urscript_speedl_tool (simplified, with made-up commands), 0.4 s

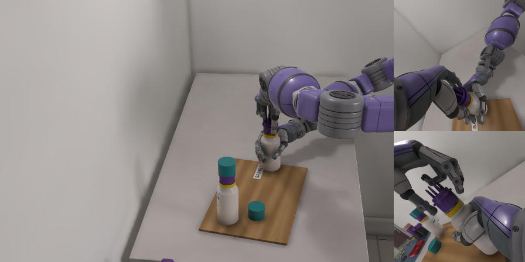R 167 982 1514, -28 24 -93, -96 0 29, 16, tips 15 29 123, 21 66 124, 5 53 124, -12 59 119. L 177 901 1548, 0 100 -1, 12 -1 -99, 55, tips 15 -11 124, 24 -81 125, 7 -81 125, -10 -41 63. Base. Camera 1063, -2 51 86, 100 4 0

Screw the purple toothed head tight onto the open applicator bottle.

right: speedl(in_tool([0.000, 0.007, -0.001, -0.21, 0.00, 0.06]), a=5)
right: rq_move(253)
right: set_thumb([0.000, 0.000, 0.000])
right: set_index([0.000, 0.000, 0.000])
right: set_middle([0.000, 0.000, 0.000])
right: set_ring([0.000, 0.000, 0.000])
left: speedl(in_tool([0.002, 0.001, 0.001, 0.01, 0.00, -1.47]), a=5)
left: rq_move(112)
left: set_thumb([0.000, 0.000, 0.000])
left: set_index([0.000, 0.000, 0.000])
left: set_middle([0.000, 0.000, 0.000])
left: set_ring([0.000, 0.000, 0.000])
set_base([0.000, 0.000, 0.000])
